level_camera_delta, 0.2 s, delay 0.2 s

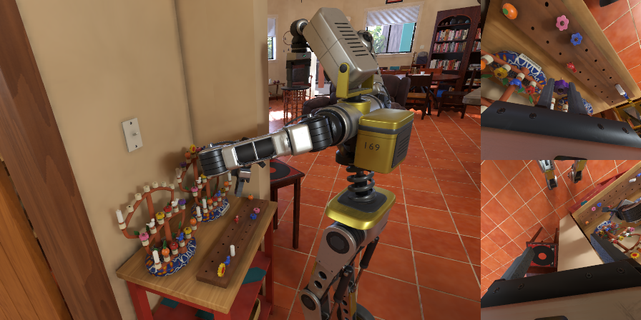R 240 127 1142, 0 100 0, -72 0 -69, 110. L -42 540 961, -25 97 -4, 16 0 -99, 26. Base. Camera 1456, -2 38 92, 100 6 0

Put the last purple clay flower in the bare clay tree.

R500500500 L426454444500500500496 B500500500
